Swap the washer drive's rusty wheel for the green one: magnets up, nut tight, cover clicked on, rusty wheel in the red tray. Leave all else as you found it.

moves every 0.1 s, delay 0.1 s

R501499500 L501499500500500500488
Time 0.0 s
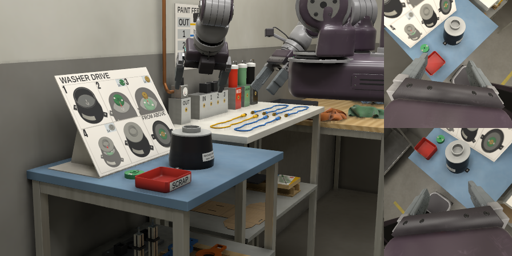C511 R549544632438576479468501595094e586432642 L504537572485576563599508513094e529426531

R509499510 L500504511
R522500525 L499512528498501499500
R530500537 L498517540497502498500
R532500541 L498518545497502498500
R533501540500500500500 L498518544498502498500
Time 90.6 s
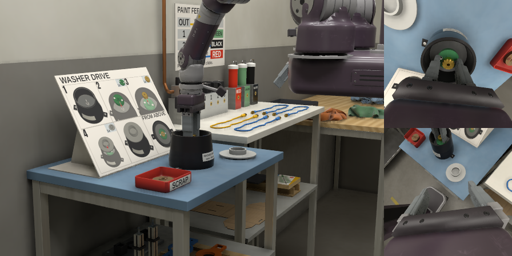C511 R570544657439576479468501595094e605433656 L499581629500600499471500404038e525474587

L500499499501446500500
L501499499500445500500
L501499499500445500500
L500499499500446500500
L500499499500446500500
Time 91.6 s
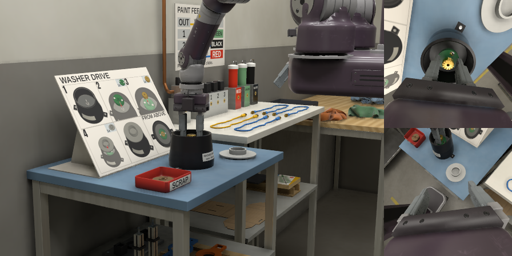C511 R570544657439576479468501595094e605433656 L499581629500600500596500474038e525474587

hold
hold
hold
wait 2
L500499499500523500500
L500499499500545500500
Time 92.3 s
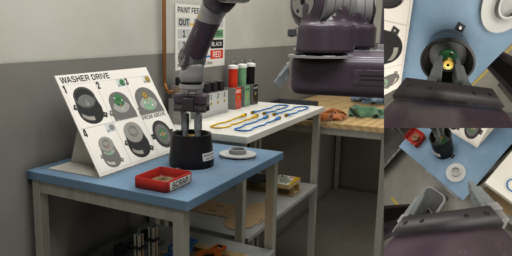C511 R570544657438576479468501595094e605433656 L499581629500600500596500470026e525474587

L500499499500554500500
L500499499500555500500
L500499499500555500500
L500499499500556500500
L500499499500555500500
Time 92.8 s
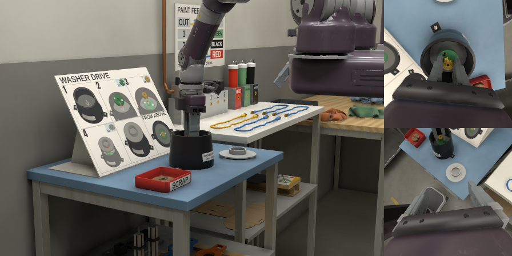C511 R570544657439576479468501595094e605433656 L499581629500600500528500404026e525474587

L500499499500554500500
L500499499500555501500
L500499499500555501500
L500499499499555500500
L500499499499555500500
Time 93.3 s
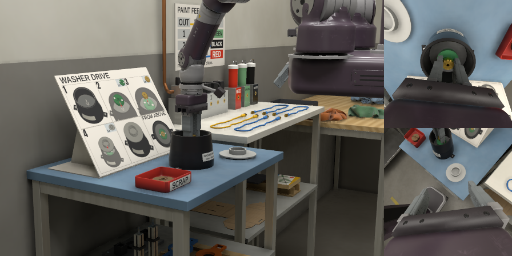C511 R570544657439576479468501595094e605433656 L499581628500600500434500425026e525474587

L500499499500555501500
L500499499500554501500
L500499500500554500500
L500499500500555500500
L500499500500555501500
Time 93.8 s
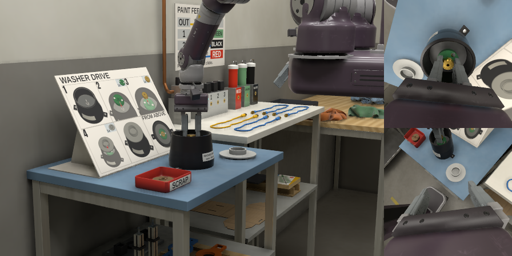C511 R570544657439576479468501595094e605433656 L499581628500600500401500516026e525474587

L500499500500555501500
L500499499500554500500
L500499499501554500500
L500499499501554500500
L500499499500555500500
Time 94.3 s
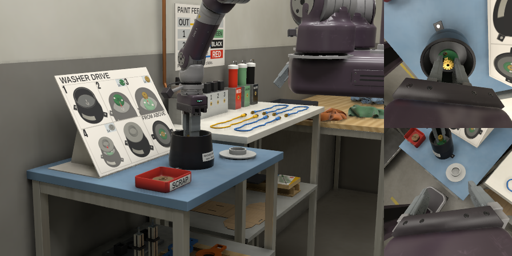C511 R570544657438576479468501595094e605433656 L499581628500600500461500592026e525474587

L500499499500555500500
L500499499500554500500
L500499499500555500500
L500499499500551500500
L500499499500532500500
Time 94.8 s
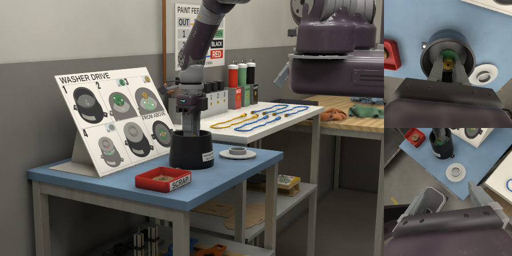C511 R570544657438576479468501595094e605433656 L499581629500600500557500582026e525474587

L500499499500512500500
hold
hold
L500499499500499500512
hold
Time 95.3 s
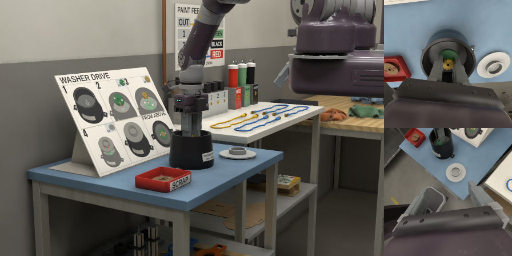C511 R570544657438576479468501595094e605433656 L499581629500600500572500569029e525474587

hold
hold
L501499498500496500500
L501499499500478500500
L501499499500458500500
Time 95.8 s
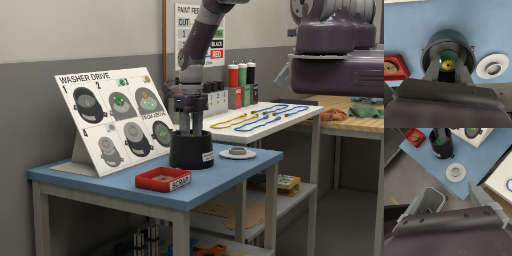C511 R570544657439576479468501595094e605433656 L499581629500600500567500574038e525474587

L501499499500448500500
L500499498500445501500
L500500498500446501500
L501499499500446500500
L501499499501446500500
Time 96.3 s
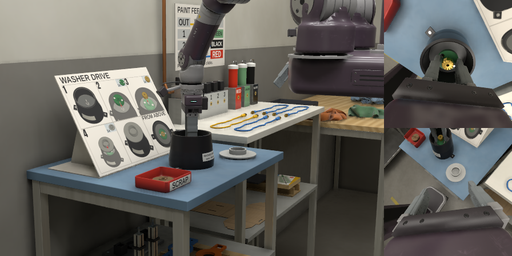C511 R570544657439576479468501595094e605433656 L499581629500600500478500597038e525474587

L500499499501446500500
L500499498500445500500
L500499499500445500500
L501499499500446500500
L501499499500446500500
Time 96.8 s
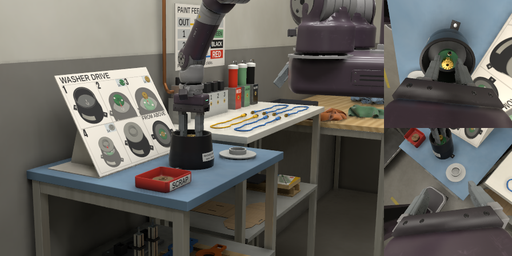C511 R570544657439576479468501595094e605433656 L498581629500600500406500533038e525474587

L501499499500446500500
L500499499501446500500
L500499498501445500500
L501499498500445500500
L501499499500446499500
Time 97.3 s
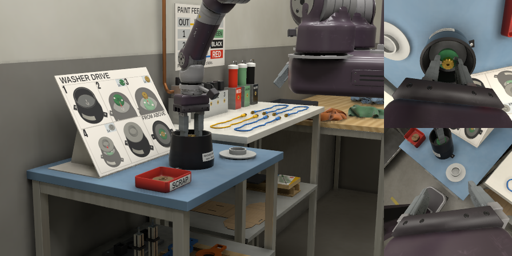C511 R570544657439576479468501595094e605433656 L499581629500600500422500438038e525474587

L500499499501446500500
L500499498501446500500
L501499498500446500500
L501499499500445500500
L500499499500445500500
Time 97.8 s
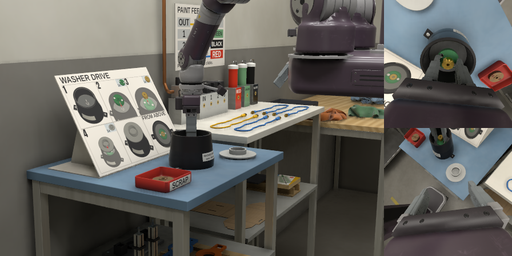C511 R570544657439576479468501595094e605433656 L499581629500600500510500400038e525474587

L500499499501445500500
L501499499501446500500
L501499499500446500500
L501499499500450500500
L500499499500468500500
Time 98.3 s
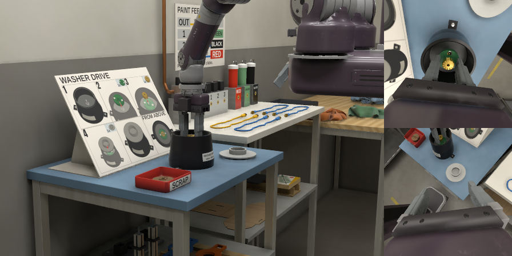C511 R570544657439576479468501595094e605433656 L499581629500600500589500455038e525474587

L500499498500488500500
hold
L501499498500500500462
hold
hold
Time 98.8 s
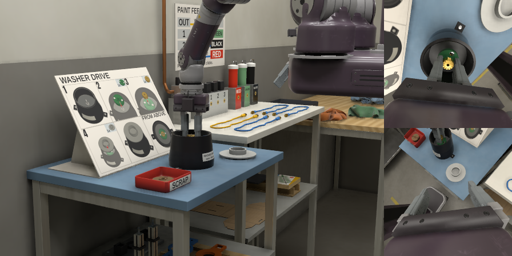C511 R570544657438576479468501595094e605433656 L499581628500600499596500473026e525474587

hold
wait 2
L500499499501522501500
L500499499501545501500
L500499499500555500500
L500499499500554500500
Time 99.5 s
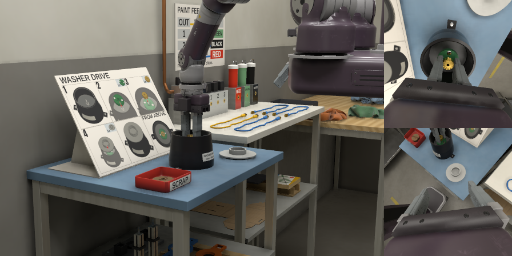C511 R570544657439576479468501595094e605433656 L499581628500600500577500436026e525474587

L500499499500554500500
L500499499500554500500
L500500499500555500500
L500500499500554500500
L500499499500554500500
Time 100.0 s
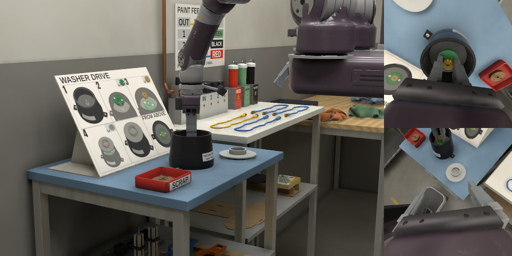C511 R570544657438576479468501595094e605433656 L499581628500600500487500401026e525474587

L500499499500554500500
L500499499500554500500
L500499499500554500500
L500499499500555500500
L500499499500554500500
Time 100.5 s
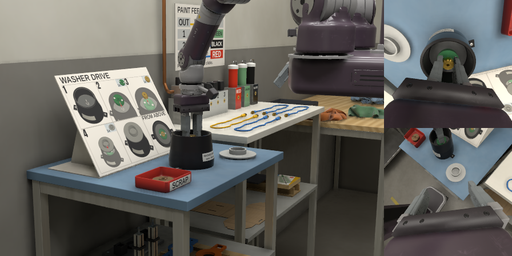C511 R570544657439576479468501595094e605433656 L499581628500600500410500457026e525474587

L500499499500554500500
L500499499500554500500
L500499499500554500500
L500499499500553500500
L500499499500548500500
